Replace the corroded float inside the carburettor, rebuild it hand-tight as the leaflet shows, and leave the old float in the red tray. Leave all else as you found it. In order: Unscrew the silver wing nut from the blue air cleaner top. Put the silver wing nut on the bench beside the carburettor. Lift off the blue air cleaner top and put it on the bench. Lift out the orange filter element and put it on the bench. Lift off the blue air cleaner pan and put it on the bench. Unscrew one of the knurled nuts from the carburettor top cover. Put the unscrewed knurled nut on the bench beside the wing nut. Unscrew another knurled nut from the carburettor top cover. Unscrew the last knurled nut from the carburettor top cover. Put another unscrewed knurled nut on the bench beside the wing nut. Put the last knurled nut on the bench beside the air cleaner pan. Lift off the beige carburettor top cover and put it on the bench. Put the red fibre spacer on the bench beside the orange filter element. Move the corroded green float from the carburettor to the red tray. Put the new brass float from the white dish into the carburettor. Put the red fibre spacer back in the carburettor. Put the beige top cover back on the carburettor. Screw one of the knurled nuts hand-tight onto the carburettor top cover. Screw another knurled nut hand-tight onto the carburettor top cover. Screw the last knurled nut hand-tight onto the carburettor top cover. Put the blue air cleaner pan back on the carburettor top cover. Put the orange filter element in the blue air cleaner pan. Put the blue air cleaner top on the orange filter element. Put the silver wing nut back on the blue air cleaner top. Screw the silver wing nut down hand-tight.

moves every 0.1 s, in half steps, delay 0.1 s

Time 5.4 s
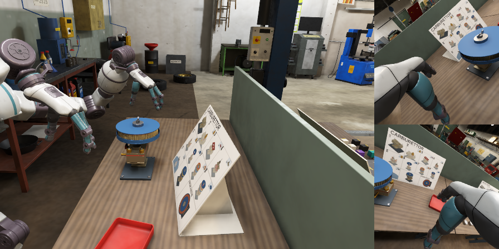C522 R419580415501600500595499468119t521486652i530630654m506630655e340556324 L452595545499600500405499531119t521514652i530370654m506370654e367620605

hold
R500496500 L500496500
R500488500e510512502 L500488500e494482507
R498476501e515518506 L498476501e489466512
R498466501e517510508 L498466501e487454511
R498456500e512498509 L498456500e490448508
R500448500e512488511 L500448500e492442506
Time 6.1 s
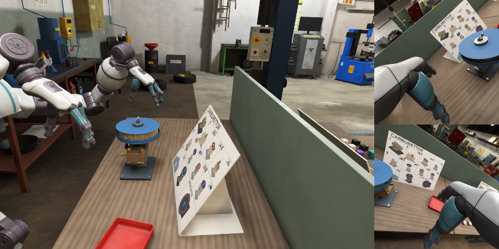C522 R418575415501600500595499468119t521486652i530630654m506630655e342558325 L452591545499600500405499532119t521513652i530370654m506370654e366615606

R500446500e511484513 L500444502e495442505
R500448500498500500500e507478512 L500446502e495446503
R500450500e506474510 L500448500499500498500e495448503
R500454500e504472509 L500454498e495452503
R500460502e502476507 L500460500e496458501
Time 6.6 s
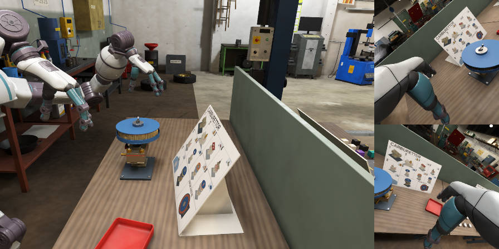C522 R418562414501600500595499468119t521486652i530630654m506630655e345553328 L452577545500600500405500532119t521514652i530370654m506370654e365600607

R500458502e502474507 L500458500e498456501
R502462500e502476507 L500460500e498458500
R500458500e501472506 L500458500e498456500
R500452500500500498500e501470506 L500454500e498454500
R500452500e501470506 L500454502e498452500
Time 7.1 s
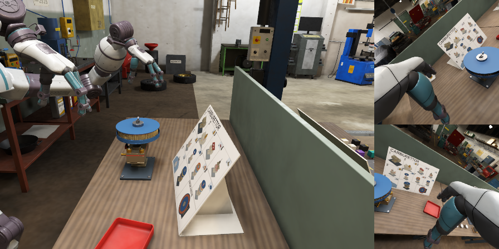C522 R418551415501600499595499468119t521486652i530630654m506630655e345547330 L452566545500600500405500532119t521514652i530370654m506370654e364589607

R500456500e500470508 L500454500e498452500
R500454500e500466508 L500454500e496452499
R500454500e500466508 L500452500e496450501
R500454500e500466508 L500456500e496452501
R498458501e500470510 L500458500e496456499
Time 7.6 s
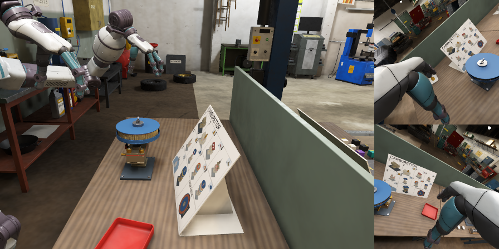C522 R418539415502600500595498468119t521486652i530630654m506630655e345538332 L452554545500600500405500532119t521514652i530370654m506370654e363577607

R500452502e500466510 L500454500e496454499
R500456500e498468510 L500456502e494452501
R500460498e496472509 L500460502e492454500
R500462500e495474511 L500460500e490452500
R502464500e493472513 L500464498e487450503
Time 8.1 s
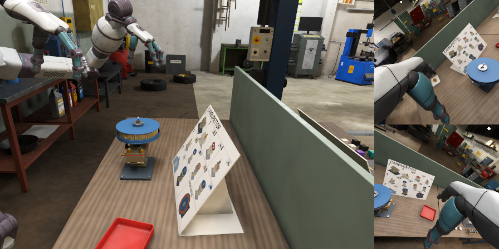C522 R418528415502600500595498468119t521486652i530630654m506630655e345531334 L451543545500600500405500532119t521514652i530370654m506370654e362565607

R502478500e493482511 L500474500e487458503
R502492499500500502500e499502512 L502490500e491474502
R502502499e505518512 L502502500501500502500e496490499
R504504499 L504504499
R502500500500500500500
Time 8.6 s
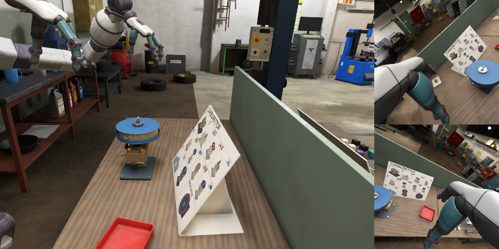C522 R418523415501600500595499469119t521486652i530630654m506630655e344529337 L451538545499600500405499532119t521514652i530370654m506370654e359557607

R500496500
hold
hold
B501500504
B506501516
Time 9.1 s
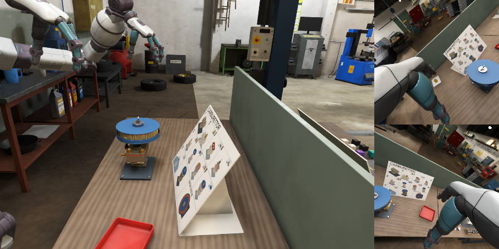C522 R419524414501600500595499469119t521486652i530630654m506630655e344530337 L452539545499600500405499532119t521514652i530370654m506370654e360557607

B513502534
B519504551
B523505563
L504504506 B526506570
B526506571
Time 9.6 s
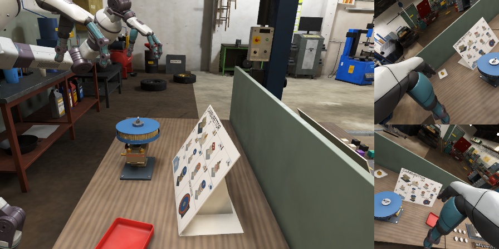C522 R431524434501600500598499481119t521486652i530630654m506630655e367530349 L447538568499600501402499519119t521514652i530370654m506370654e348557618

B524505567
B520504556
B515503542
B509502524
hold
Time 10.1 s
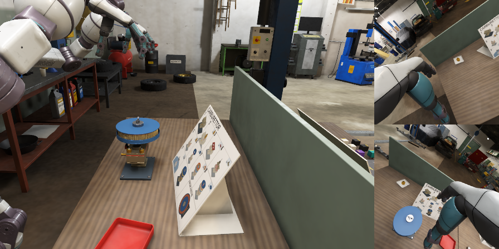C522 R446524472500600500600500502119t521486652i530630654m506630655e402529374 L434539607499600500400499498119t521514652i530370654m506370654e326557634

hold
hold
hold
hold
hold
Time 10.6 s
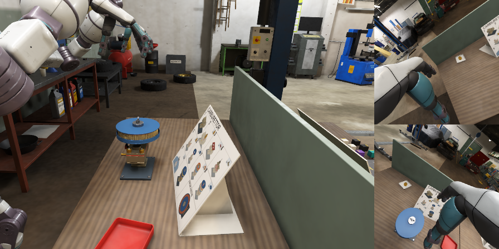C522 R446523474501600500600499504119t521486652i530630654m506630655e404529376 L432538608499600500400499497119t521514652i530370654m506370654e324557634

hold
hold
hold
hold
E498501
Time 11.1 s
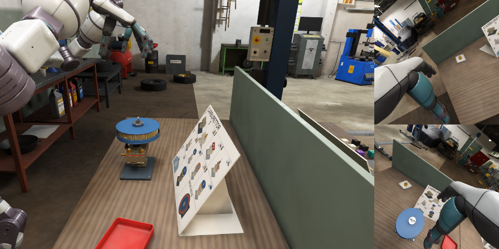C522 R447523475501600500600499504119t521486652i530630654m506630655e404529376 L432538609499600500400499497119t521514652i530370654m506370654e324557635

E481506
E451516
L500500500 E418527
E396534
E394535
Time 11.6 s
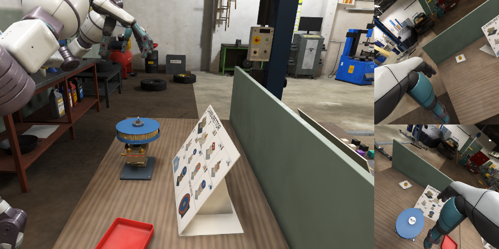C522 R447524475501600500600499504119t521486652i530630654m506630655e404529376 L432538609499600500400499497119t521514652i530370654m506370654e324557635

E414528
hold
hold
hold
hold
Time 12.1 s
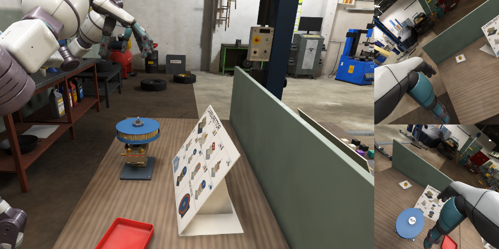C522 R447524475501600500600499504119t521486652i530630654m506630655e404529376 L432538609499600500400499497119t521514652i530370654m506370654e324557635

hold
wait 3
Ri498500500m500484500
Ri495500500m500452488
Ri493500499m502432459
Ri494500499m503448443
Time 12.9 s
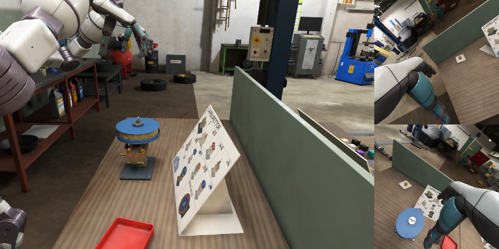C522 R447523475501600500600499504111t521486652i527629654m506607652e404529376 L432538609499600500400499497119t521514652i530370654m506370654e324557635

Rm503477456
Rm501495480
Rm500499494
hold
hold
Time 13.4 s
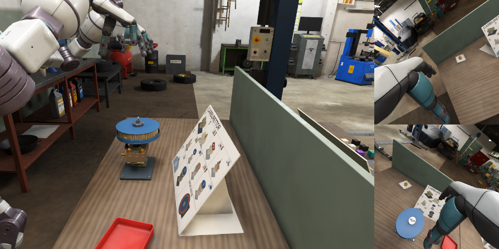C522 R447523475501600500600499504085t521486652i522629653m509555593e404529376 L432538609499600500400499497119t521514652i530370654m506370654e324557635

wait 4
Li499500500m500502500
Li497500500m500524498
Li494500500m500554482
Li493500499m502565454
Lm503545449
Lm502518466
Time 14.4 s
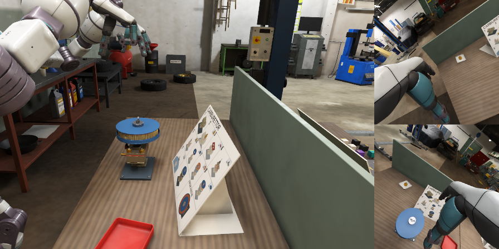C522 R447523475501600500600499504085t521486652i522629653m508555593e404529376 L432538609499600500400499497094t521514652i524372654m506427632e324557635

hold
Lm500502492
Lm500501494
hold
hold
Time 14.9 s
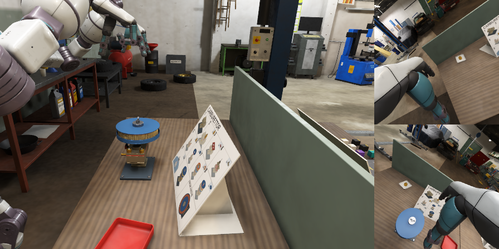C522 R447523475501600500600499504085t521486652i522629653m508555593e404529376 L432538609499600500400499497083t521514652i522374654m508446594e324557635

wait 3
R502518502500496500500t500501500i500495501e495496486 L503508486500502500500t500499500i500501500
R504540504500490500500t500504501i500489502e487490467 L503520468500504500500t500496501i500505500
R508568506500484500500t500507501i500487501e480488451 L506536442500508500500t500493501i500507500
R512586508500478500500t500509501i500488501e482514455 L509544422500510500500t500491501i500506499
R514598509502474500500t500510500i500489500e485544465 L514552410500512500500t500490500i500506498
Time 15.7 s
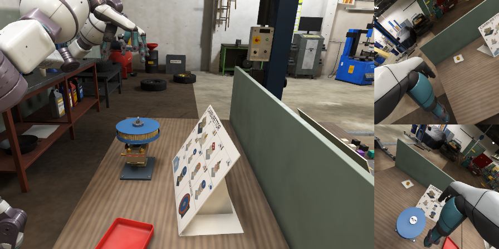C522 R448531476501600500600499510075t522490653i522618654m508555593e402528371 L433542603499600500400499499075t522510653i522382656m508446593e325559634

R514604511502474502500t500510500i500490500e489566474 L514556408500512500500t500490500i500507499
R514602513502474502500t500510500i500490500e487566477 L514558406498514500500t500490500i500508500
R511602514502474500500t500510500i500490500e487570483 L512554408498514498500t500490500i500510496
R510600512502474500500t500511500i500489500e484580487 L510554408498512498500t500491498i501510490
R510604512502474500500t499511500i500489500e484580487 L508558408500512500500t501490492i500505493
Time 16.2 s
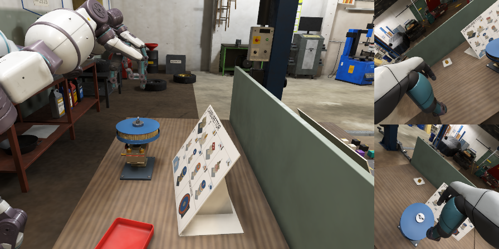C522 R451555479500600499595500531051t522507653i522601654m508555593e399541365 L436555580500600500401500510052t522493653i522396654m508446593e331568629

R512596510502476500500t500511500i501489500 L512556406500512500500t501492491i500503493
R512590510502478500500t500511500i500496500 L514556406498514498500t500497495
R508568508502484500500t500510500i500496500 L512556408498514498500t500499496
R504544506500488498500t500505500i500501500 L510556410500512498500t500498498i500501500
R502518502500494498500t500506499i501489498m500500498 L510556408500512500500t500495498i500503500m500500497
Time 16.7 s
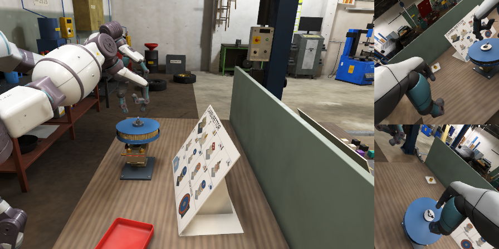C522 R454578481499600500587501549027t521524653i522589655m508554593e396556363 L439570557501600500402501521037t523482645i523404643m508446593e338578622

R500508500t500499500i500499500m500499500 L510556408498512500500t500499498i500499500m500499500
Rt500502500i500500501m500500501 L509552414498512500500m500500501
Rt500506500i500497500m500500501 L509546426500510498500
Rt502519496i503482495m500500497 L506532448500508498500
Rt500501500i500502500m500501500 L503518470
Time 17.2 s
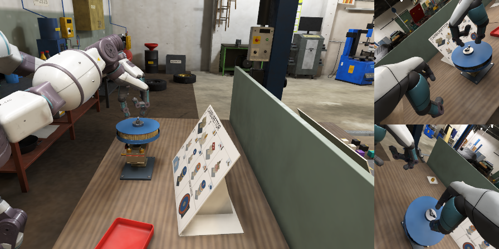C522 R454581482500600500586500552020t521529653i523585655m509554593e395558363 L441583536501600500405501530035t523480641i523403643m508446593e346588612

Rm500500501 L500508488
hold
hold
hold
hold
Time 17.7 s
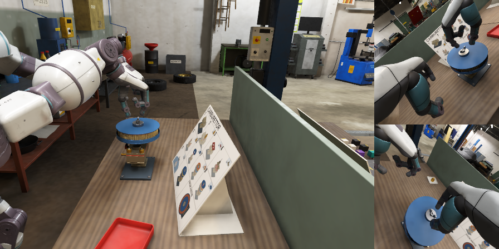C522 R454581482500600500586500552020t521530653i523586655m509554593e395558363 L442585531502600500405502532036t523480641i523403643m508446593e347590610

R504514498
R506526498
R504534498
R500526500
R490514508
R481502515e504498506
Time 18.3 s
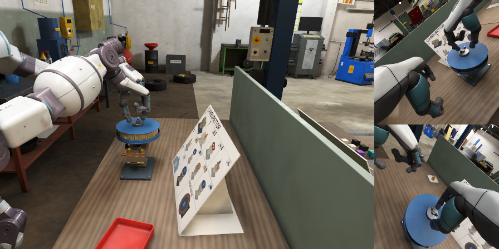C522 R455586482500600500586500552020t521530653i523586655m509554593e394561363 L442585531502600499405502532036t523480641i523403643m508446593e347590610

R477498517e504494506
R479498513
R476500509i500499500
R472502503i500498500
R468500487i500497500
